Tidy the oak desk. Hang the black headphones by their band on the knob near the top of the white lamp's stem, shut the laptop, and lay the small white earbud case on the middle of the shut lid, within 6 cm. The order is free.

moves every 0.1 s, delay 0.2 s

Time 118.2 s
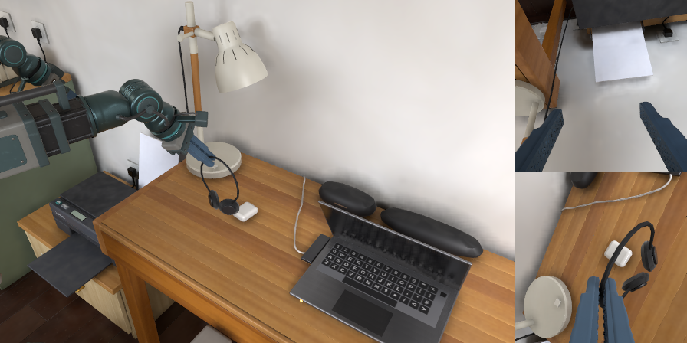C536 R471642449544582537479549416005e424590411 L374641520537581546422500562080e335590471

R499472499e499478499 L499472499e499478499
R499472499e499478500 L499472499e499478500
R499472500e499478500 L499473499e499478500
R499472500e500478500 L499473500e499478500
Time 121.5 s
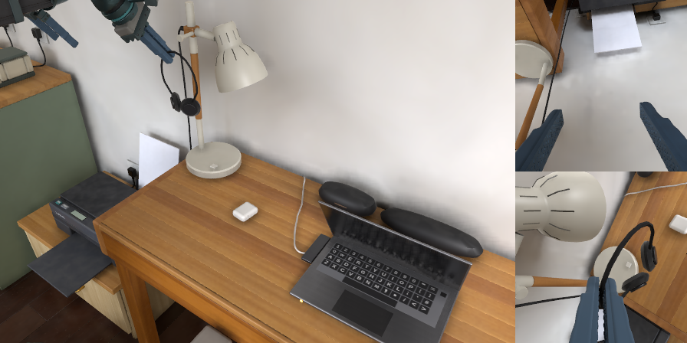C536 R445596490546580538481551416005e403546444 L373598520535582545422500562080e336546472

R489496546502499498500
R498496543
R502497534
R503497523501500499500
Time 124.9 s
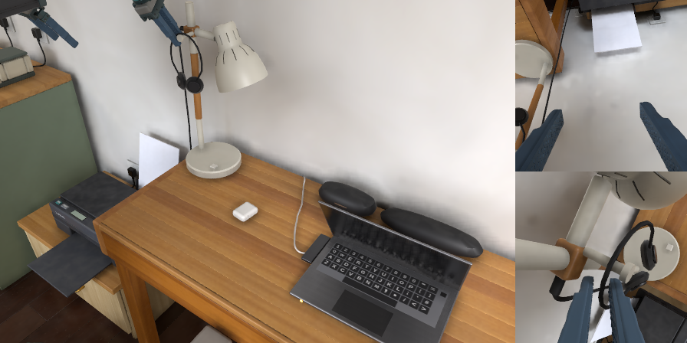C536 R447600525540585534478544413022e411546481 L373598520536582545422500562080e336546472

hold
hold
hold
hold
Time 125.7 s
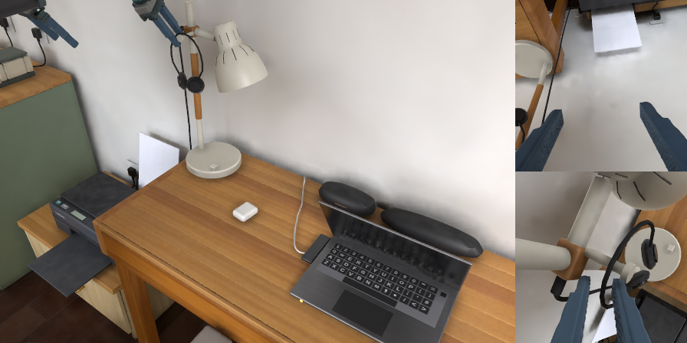C536 R446598524544582536479549415023e406546477 L374598520536582545422500562080e336546472

R483486477511508498500
R480489470512511502500
R489491464513513505500
R505493462513514506500
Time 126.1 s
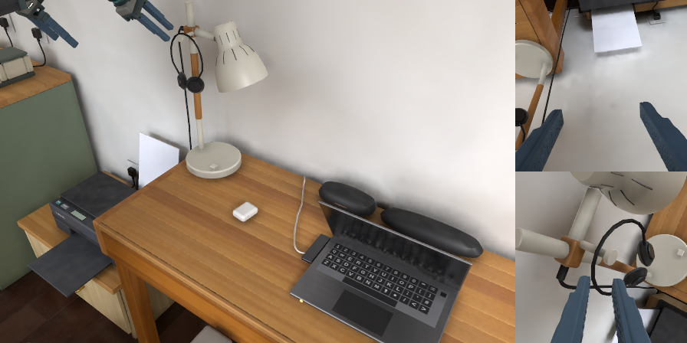C536 R440593517552574543478560424023e398546467 L373598520536582545422500562080e336546472

R526495461512514507500
R541496461512513508500
R547496461512513508500
R548496460511514508500
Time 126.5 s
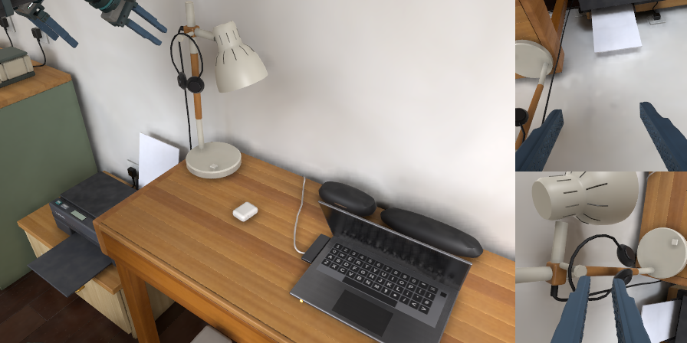C536 R442590502555570546459570442023e397546450 L373598520536582545422500562080e336546472

R548496461511514508500
R548496461512513508500
R548496460512513508500
R548496460511513508500
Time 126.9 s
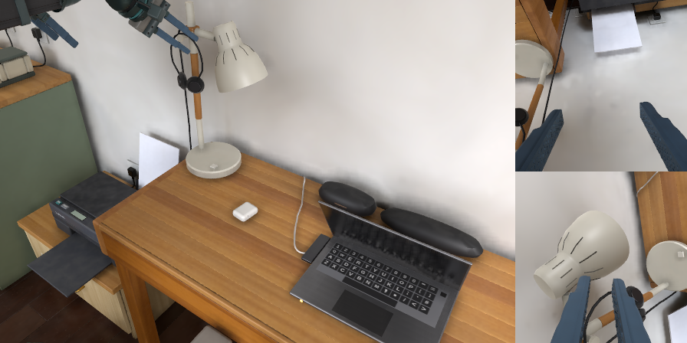C536 R465589483556568548438572468023e417546432 L373598520536582545422500562080e336546472

R548496461511513508500
R548496461512514508500
R548496461512514508500
R547496461512513508500
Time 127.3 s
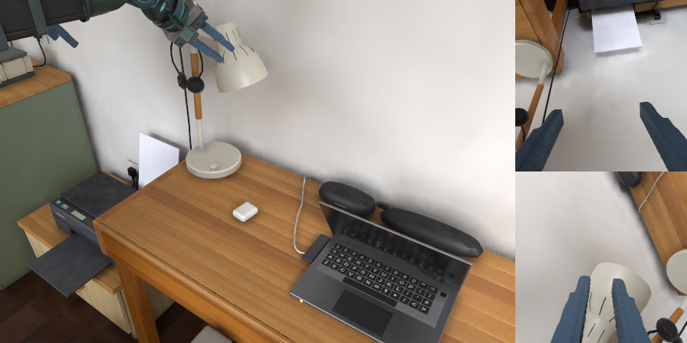C536 R484588469556567549427568490023e429546422 L373598520536582545422500562080e336546472

R548496461512513508500
R548496461512513508500
R548496461512512508500
R547496461512512509500
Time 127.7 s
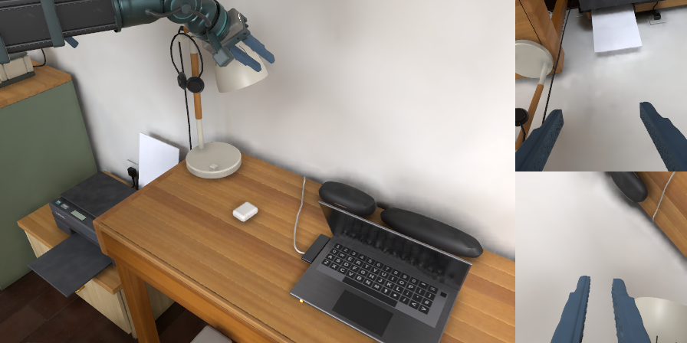C536 R507587450558565550420556521023e451546406 L374598520536582545422500562080e336546472

R547496461512513509500
R547496461512513508500
R547496461512512508500
R547496461512512509500
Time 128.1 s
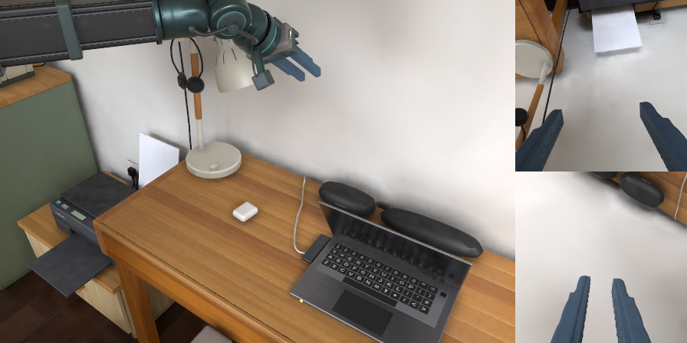C536 R528586433558563551419539544023e470546393 L374598520536582545422500562080e336546472

R547496461512512509500
R547495462512512509500
R544495464512511508500
R538496468510510507500
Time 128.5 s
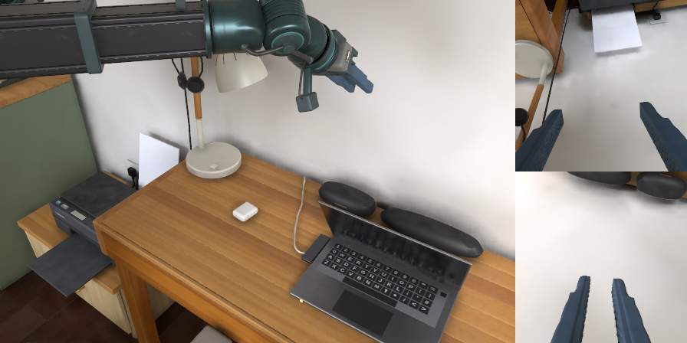C536 R549585417559562552425519563023e489546379 L374598520536582545422500562080e336546472

R528497475508508506500
R518497484505505504500
R509497491502503501500
hold
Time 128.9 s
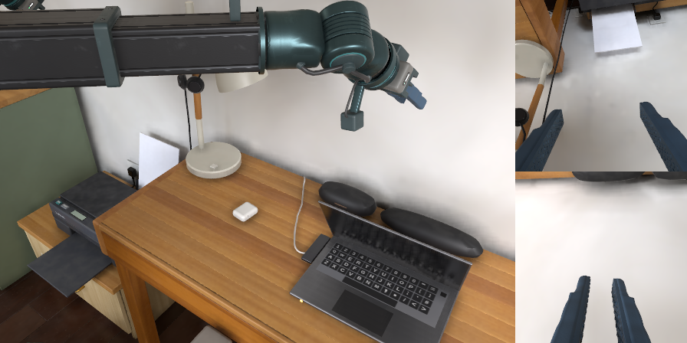C536 R564584405560560553433501574023e502546369 L374598520536582545422500562080e336546472

R498498500500500500500
hold
hold
hold
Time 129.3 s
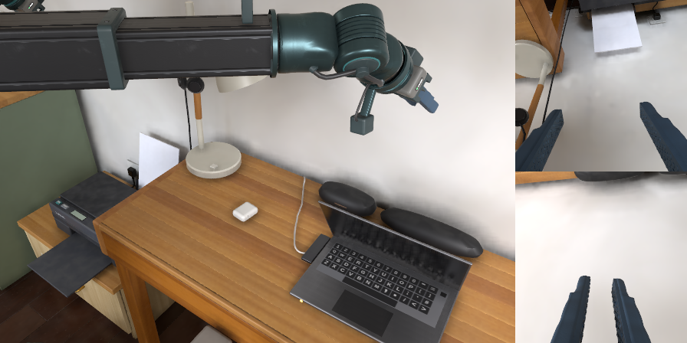C536 R565584403560560553434500575023e503546369 L374598520536582545422500562080e336546472

hold
L499500500
R499502500e500504500 L499503500e500504500
R499507500e500509500 L499508500e499509500
R499512500e500514500 L498513499e499514500
R498516500e499518500 L498517499e499518500
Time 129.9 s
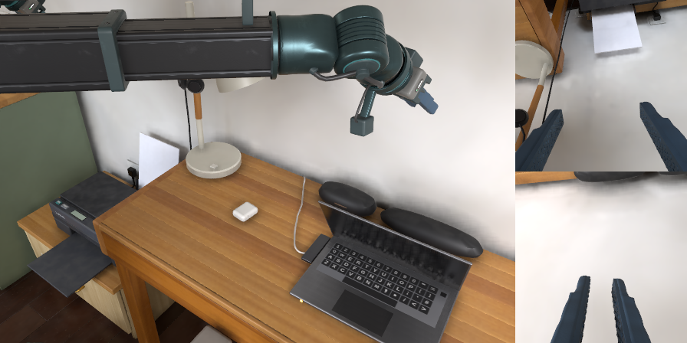C536 R565586403560560553434500575023e503548369 L374599520535582545422500562080e336548472

R498521499e500521500 L499521500e500521501
R498525499e501522501 L499525500e502522503
R499526500e502522502 L499528500e502522503
R499525500e502522502 L499527500e501522503
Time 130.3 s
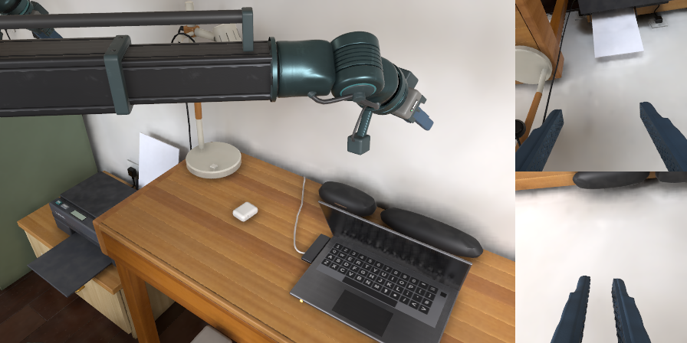C536 R565595403560561552434500575023e503557369 L374608520535582545422500562080e336557472

R499524500e501522501 L499526500e500522502
R498523499e500522500 L498525499e499522500
R498523500e500522500 L498524499e499522500
R499522500e500522500 L499524500e499522500
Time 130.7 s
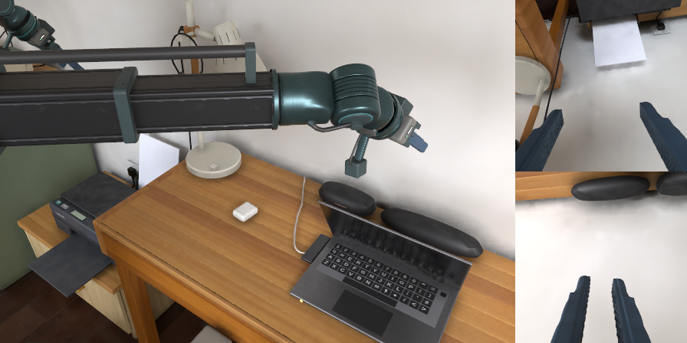C536 R565606403559562552434500575023e503567369 L374619520534583544422500562080e336567473

R499524500e501522501 L499526500e501522502
R499524499e501522500 L499526500e501522501
R498524500e500522500 L499526499e500522501
R498523500e500522500 L499525499e500522500
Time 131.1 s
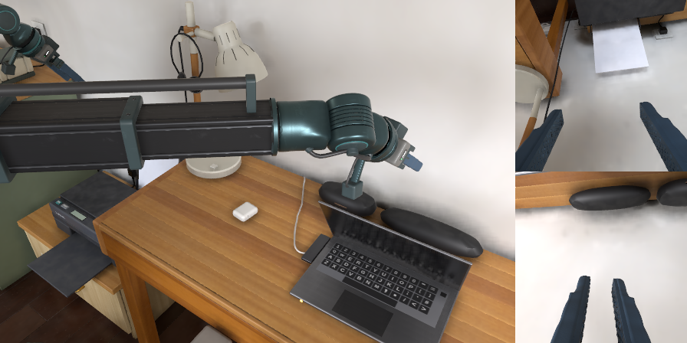C536 R565616403559562552434500575023e503577369 L374629520534583544422500562080e337577473

R499523500e500522500 L498525500e499522500
R499522499e500522500 L498524500e499522500
R499523499e500522500 L499525500e500522501
R498524500e500522501 L499525500e500522501
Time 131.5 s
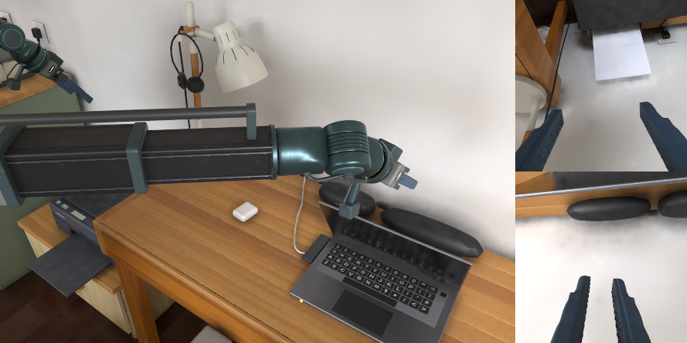C536 R565624403559562552434500575023e503584369 L374638520534583544422500562080e336584473

R499524500e500522501 L499525500e500522501
R499523500e500522500 L499525499e500522501
R499522499e500522500 L499525499e500522500
R498523499e500522500 L499525500e500522501
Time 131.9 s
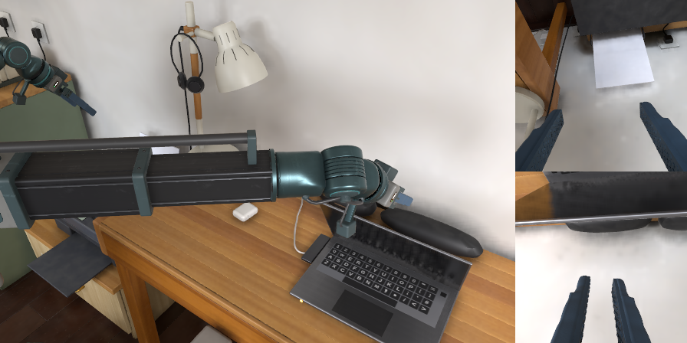C536 R565635403559562552434500575023e503594369 L374648520535583544422500562080e336594473

R498522500e499522500 L499524500e499522500
R499519500e499522499 L499520500e498522498
R499513500e498519499 L498515500e497519497
R499508499e499511499 L498509499e498511499
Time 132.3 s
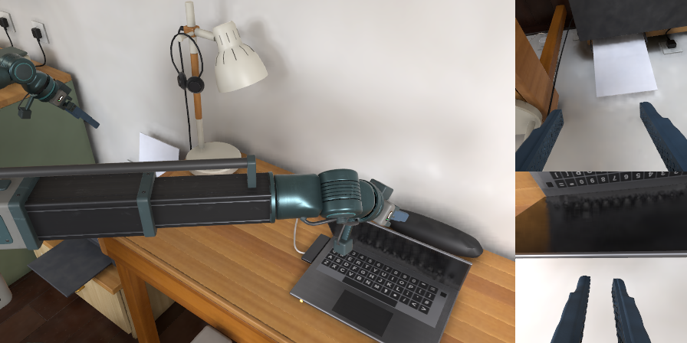C536 R565644403559561552434500575023e503604369 L374657520535583544422500562080e336604472

hold
hold
hold
L499499500
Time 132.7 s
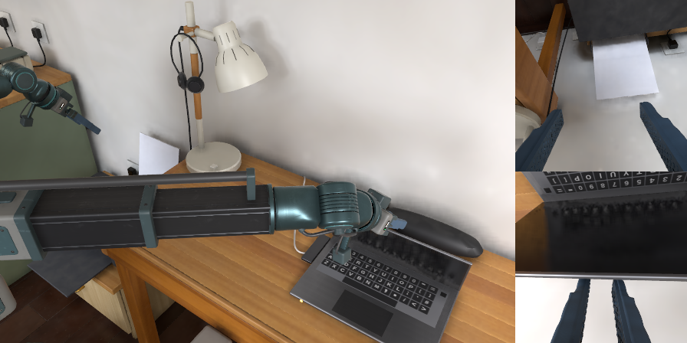C536 R565648403560560553434500575023e503610369 L374661520535582545422500562080e336610472

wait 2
R495503496498500502500
R491510490496500505500
R489513486494500506500
R489513485494500506500
R489513485494500506500
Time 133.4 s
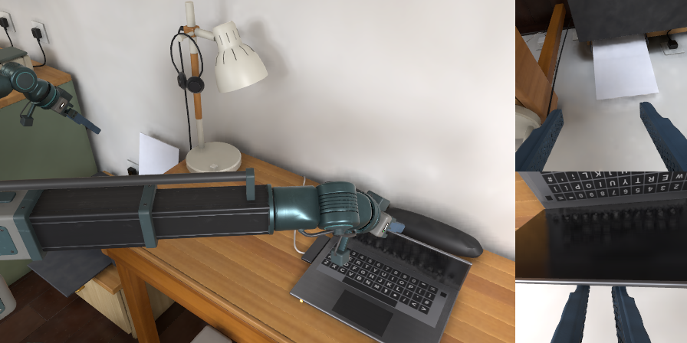C536 R564650401558564551434500575023e503609368 L374661520535582545422500562080e336609472

R490511487495500506500
R493507491497500504500
hold
hold
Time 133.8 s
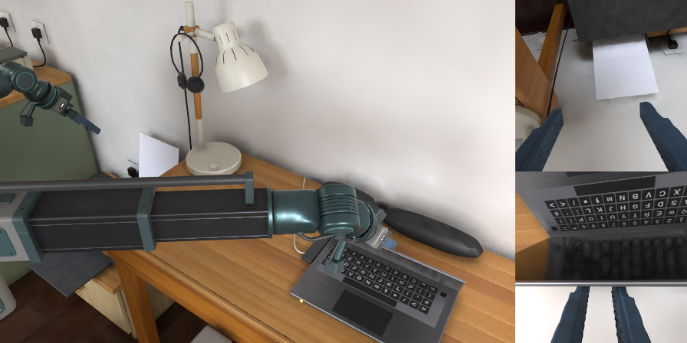C536 R560656396552573545434500575023e502609366 L374661520535582545422500562080e336609472

R499499500500500500500
hold
R499502500e500503500 L499502500e499503500
R499507500e500509500 L499508500e499509500
R499515500e500516500 L499515500e500516500
R499521500e501520501 L499522500e501520501
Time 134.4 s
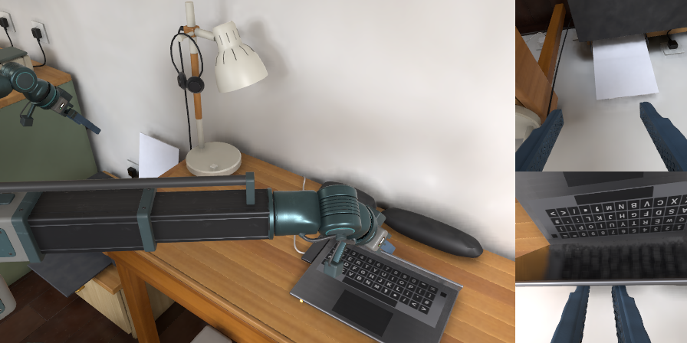C536 R559657395550575544434500575023e503611366 L373662520536582545422500562080e336611472

R500527500e503523502 L499527500e502523503
R500527500e503523502 L499528500e502523503
R499526500e502522501 L500526499e501522502
R498525500e500522501 L499526499e500522501
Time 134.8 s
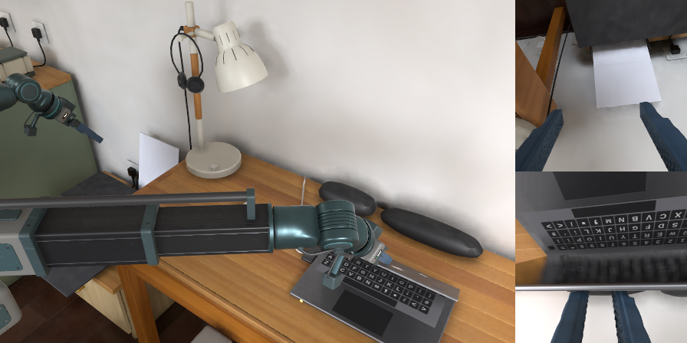C536 R559667395549575543434500575023e504621367 L373671520535583544422500562080e336621473

R499524500e500522501 L499525500e500522501
R499523500e500522500 L499524500e500522501
R499524500e501522500 L499525500e500522501
R499524499e501522500 L499525500e500522501
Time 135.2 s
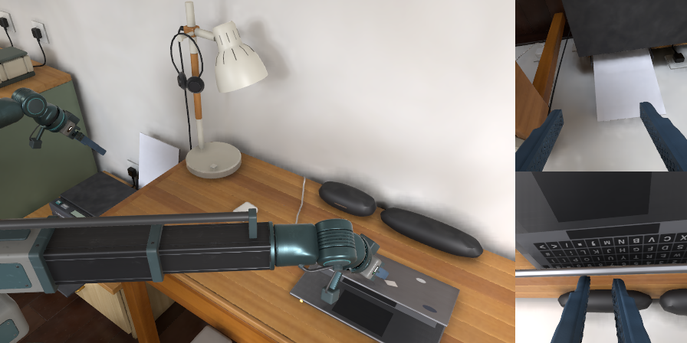C536 R559677395549576543434500575023e503631367 L374682520535583544422500562080e336631472

R500521500e500522499 L500522500e499522499
R500515500e498520498 L500516500e497520497
L499507499
hold
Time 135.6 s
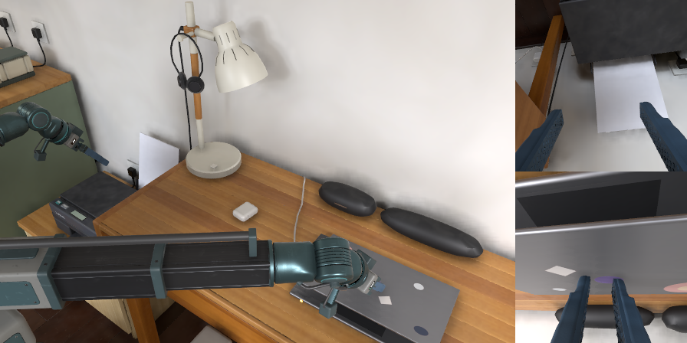C536 R559686395549575543434500575023e503638366 L374690520535583544422500562080e336638472

hold
hold
L499499500
hold
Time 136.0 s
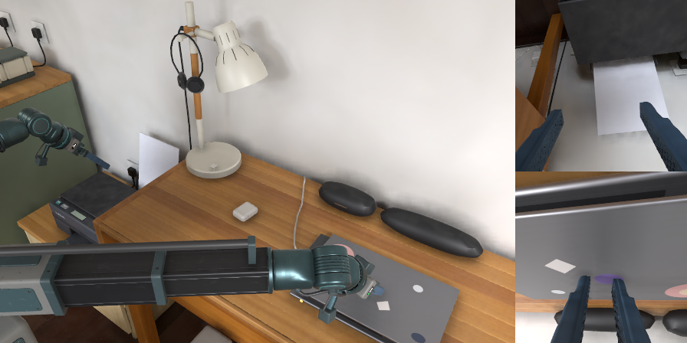C536 R559688395550574544434500575023e503641366 L374692519535582545422500562080e336641472

R499500500499500501500
R499502500498500502500
R499503500498500502500
R499503500498500502500
R499503500498500503500
R499503500498500503500
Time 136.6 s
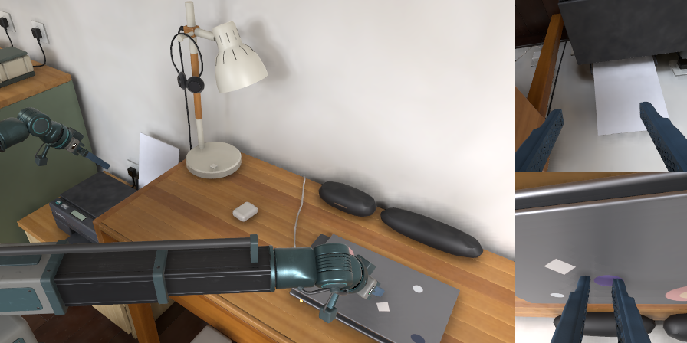C536 R559689395548577542434500575023e504641367 L374692520535582545422500562080e336641472

R499504500497500502500
R499503500497500502500
R499503500498500503500
R499498500501500499500
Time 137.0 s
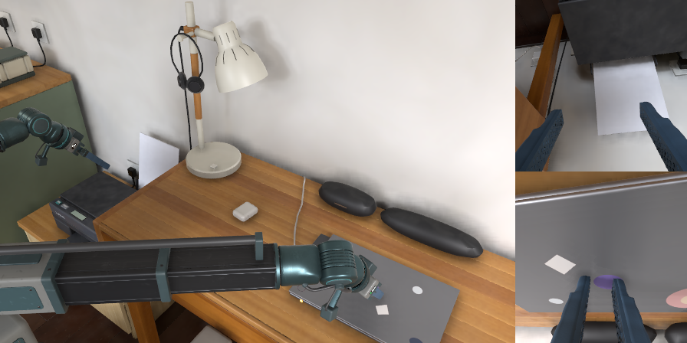C536 R559691395545580539434501575022e506641369 L373692519536582545422500562080e336641472

hold
hold
hold
hold
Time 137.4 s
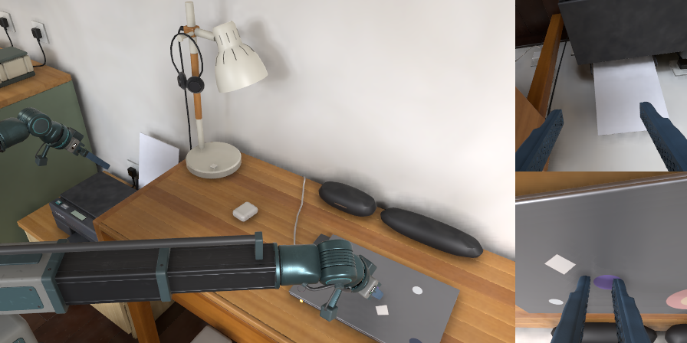C536 R559691395546580540434500575023e505641368 L374692520535582545422500562080e336641472

hold
R494489504504500495500
R488479509509500490503
R482475514510500489500
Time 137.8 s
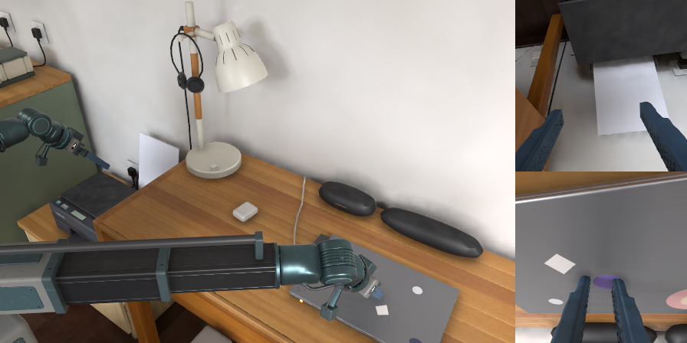C536 R559690396548578541434500575023e504641368 L374692520535582545422500562080e336641472

R478478519509500490509
R469486527
R461494533502499498517
R458498536500498500500
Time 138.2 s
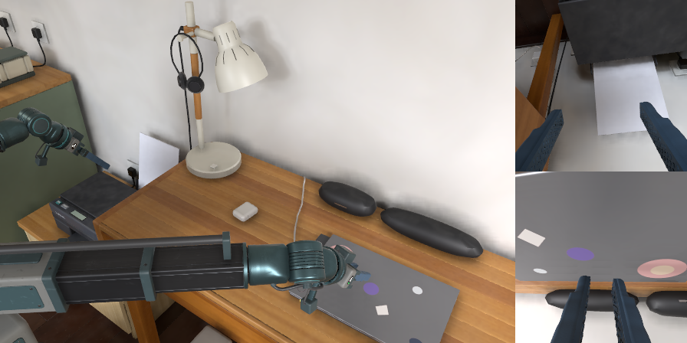C536 R549682404557566550434500575032e489641371 L374692519535582545422500562080e336641472

R457500536499498501508
R457500536
R457500537499499501507
R457500537
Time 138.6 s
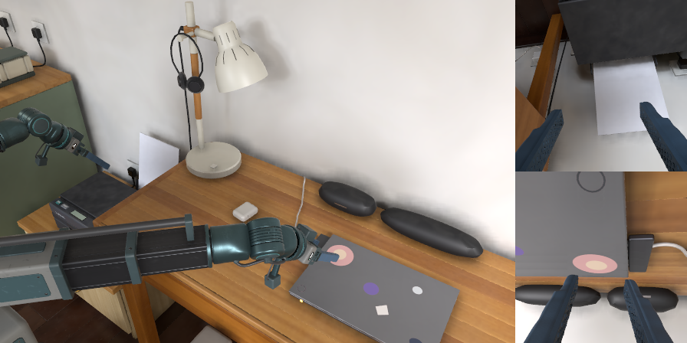C536 R531682419556566550433500574048e472641383 L374692520535582545422500562080e336641472

R457500536500499501508
R457500536500498501500
R457500536500498501508
R458500536
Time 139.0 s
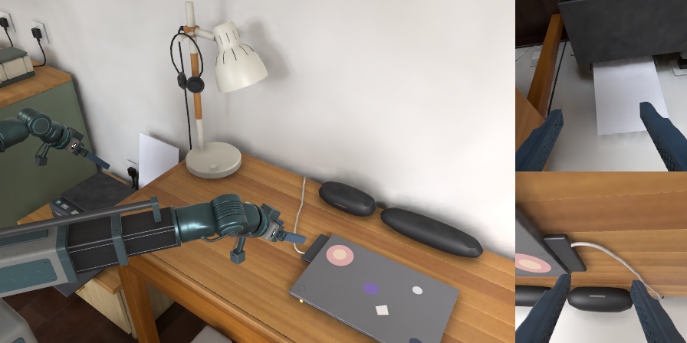C536 R513683435554567551431500573063e456641395 L373692520535582545422500562080e336641472

R458500536499498500506
R459500535499498501500
R462500532500499501504
R470499525500499501500
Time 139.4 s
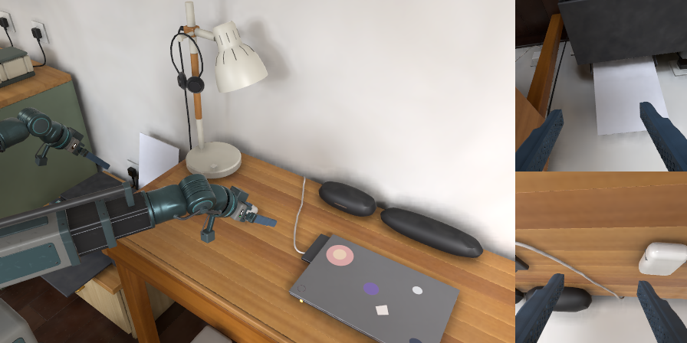C536 R495684451552568551430500571077e441641407 L373692520535582545422500562080e336641472

R479499517
R489499509
hold
hold
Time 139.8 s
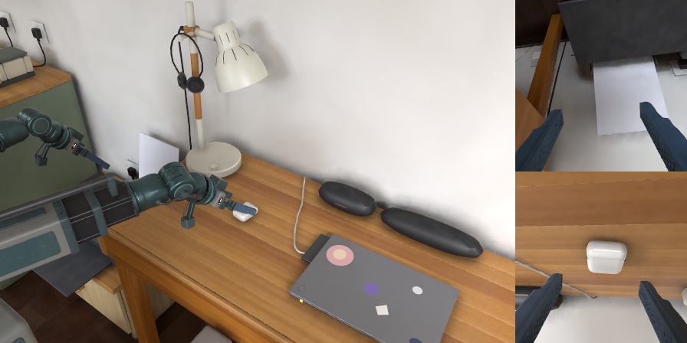C536 R486684459552569551430500571080e434641413 L373692520535582545422500562080e336641472

hold
R503507503496498503500
R506514506492497507500
R507517507491498509500
R505516505491499509500
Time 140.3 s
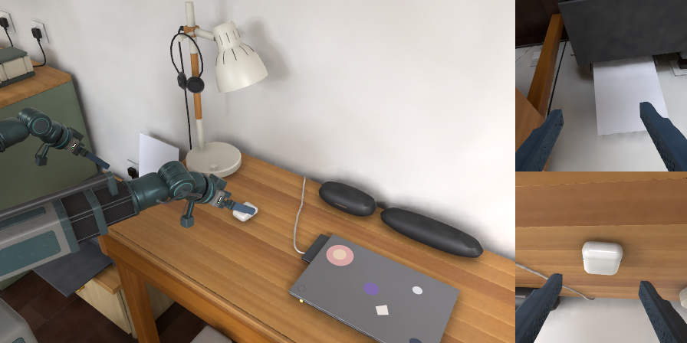C536 R487686460548573549428500570080e438641416 L373692520535582545422500562080e336641472

R504514504491499508500
R503512503492499508500
R501507501495500505500
hold
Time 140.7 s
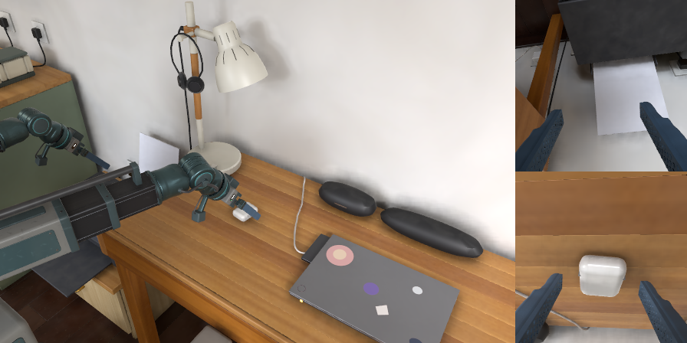C536 R489693462538584540427500568080e446641424 L373692520535582545422500562080e336641472

hold
R500498499500500500460
R500499500500500500460
R500499500500500500460
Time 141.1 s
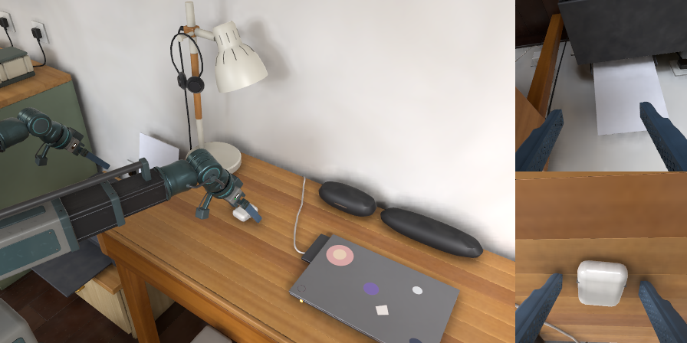C536 R490695462535586537427500568080e447641425 L373692520535582545422500562080e336641472

R499498500500500500460
R499498499500500500460
R499498499500500500460
R500498499500500500490
